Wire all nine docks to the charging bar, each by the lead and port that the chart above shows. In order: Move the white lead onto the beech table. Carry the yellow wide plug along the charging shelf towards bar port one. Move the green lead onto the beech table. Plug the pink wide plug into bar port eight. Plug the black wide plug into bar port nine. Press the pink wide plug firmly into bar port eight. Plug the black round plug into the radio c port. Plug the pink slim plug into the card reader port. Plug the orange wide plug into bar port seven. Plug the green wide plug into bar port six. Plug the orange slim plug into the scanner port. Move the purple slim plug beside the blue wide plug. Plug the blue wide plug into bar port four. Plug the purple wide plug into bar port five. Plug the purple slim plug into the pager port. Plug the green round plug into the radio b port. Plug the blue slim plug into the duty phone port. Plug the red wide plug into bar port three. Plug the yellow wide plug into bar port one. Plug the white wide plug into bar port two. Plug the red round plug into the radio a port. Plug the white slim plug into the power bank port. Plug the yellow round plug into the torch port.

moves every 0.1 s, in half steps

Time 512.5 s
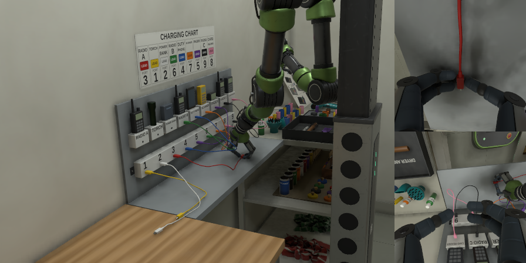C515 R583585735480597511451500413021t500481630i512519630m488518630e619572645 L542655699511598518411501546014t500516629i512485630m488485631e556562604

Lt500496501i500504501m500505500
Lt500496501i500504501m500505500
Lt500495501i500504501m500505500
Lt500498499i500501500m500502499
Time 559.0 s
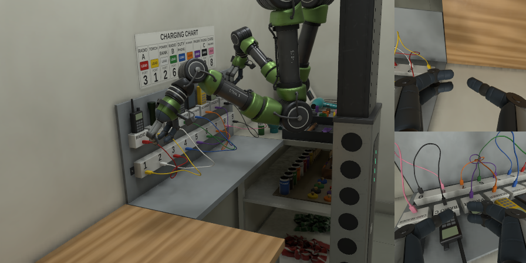C515 R536576737464593492452474416021t500481630i512519630m488518630e596569675 L465584544464591521450500413022t500520630i512481631m488482631e569572563

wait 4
R504498497 L500500500
L500500502
hold
R502498498
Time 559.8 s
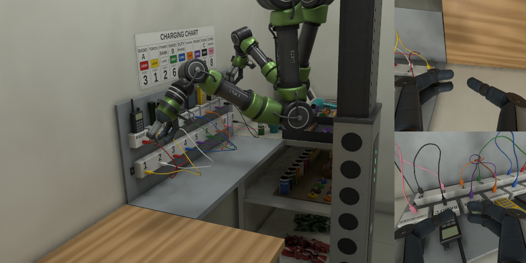C515 R536576737464593492452474416021t500481630i512519630m488518630e596569675 L465584545464591521450500413022t500520630i512481631m488482631e569572563

hold
hold
R512498499
R525498501
R546498503502500500500
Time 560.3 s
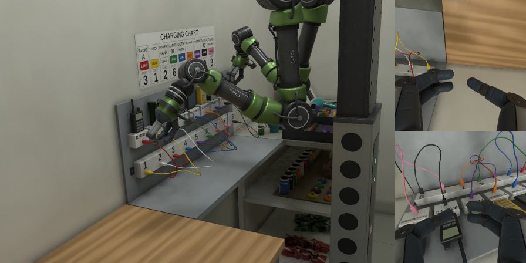C515 R537576737464593492452474416021t500481630i512519630m488518630e597570675 L464584545464591521450500413022t500520630i512481631m488482631e569572563

R562498505508500500500
R586500509518502498500
R602504511526502497500 L502498498
R611508513532502495500
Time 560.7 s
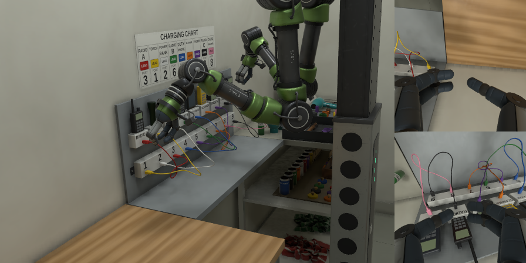C515 R548576739464593498452480415021t500481630i512519630m488518630e604572669 L465584545464591521450500413022t500520630i512481631m488482631e569572563

R614510517532502495500
R611514522528502496500
R605518525522502495500
R593518523
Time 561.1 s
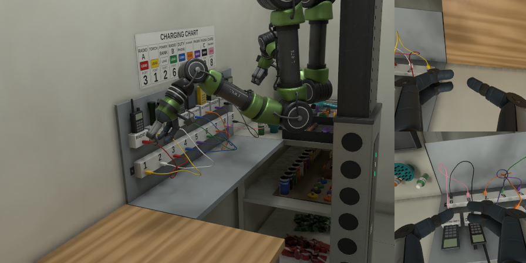C515 R569578743466593516451497413021t500481630i512519630m488518630e614573655 L465584545464591521450500413022t500520630i512481631m488482631e569572563

R578518520
R557512517502500500500
R539510512
R522504508
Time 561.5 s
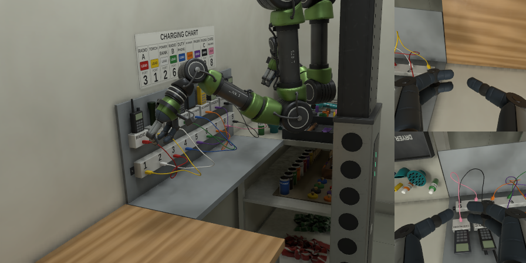C515 R580581746467593518451499413021t500481630i512519630m488518630e615572651 L464584545464591521450500413022t500520630i512481631m488482631e568572563

R513502501
hold
hold
hold
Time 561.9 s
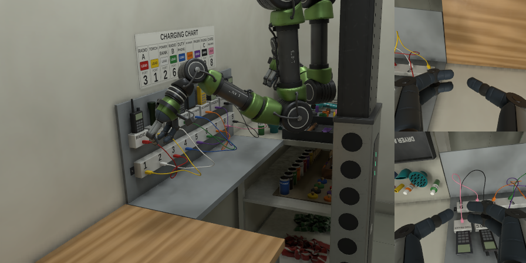C515 R581581747467593518451499413021t500481630i512519630m488518630e615572651 L464584545464591521450500413022t500520630i512481631m488482631e568572563

hold
hold
hold
hold
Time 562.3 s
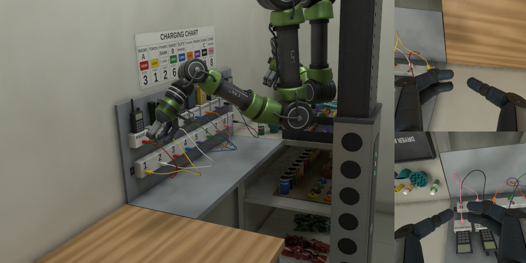C515 R581581747467593518451499413021t500481630i512519630m488518630e615572651 L464584545464591521450500413022t500520630i512481631m488482631e568572563

hold
hold
hold
hold
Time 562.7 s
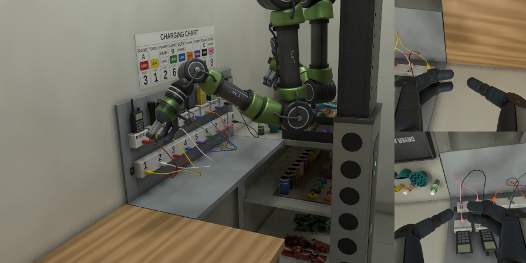C515 R581581747467593518451499413021t500481630i512519630m488518630e615572651 L464584545464591521450500413022t500520630i512481631m488482631e568572563

done
